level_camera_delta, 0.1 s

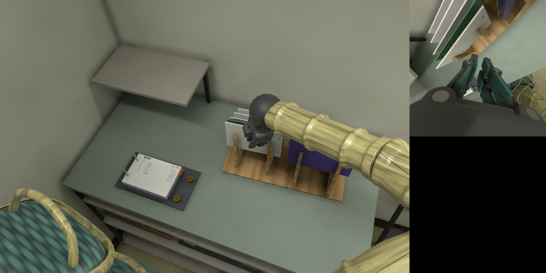R 72 886 618, -7 96 27, 15 28 -95, 12. Base. Camera 1213, -9 80 59, 99 11 0

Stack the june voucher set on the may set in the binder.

R481491529491514485500 B500500500
